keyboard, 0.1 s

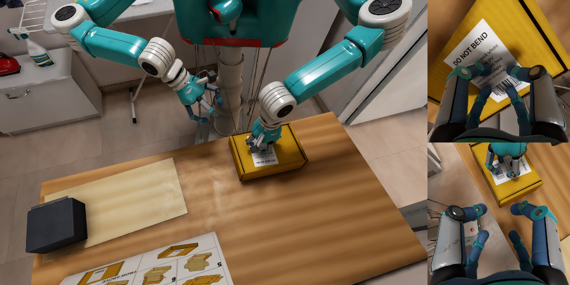R -9 533 406, 60 78 -15, -70 44 -56, 50, tips 0 -32 124, 31 0 123, 0 32 123, -32 0 123. L 150 634 348, 1 100 -1, -97 0 -23, 35, tips 0 24 123, 23 0 122, 0 -25 123, -25 0 123. Base. Camera 708, -1 87 49, 100 1 0

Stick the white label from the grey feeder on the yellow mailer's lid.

L> r7 w2 index 1 0 0
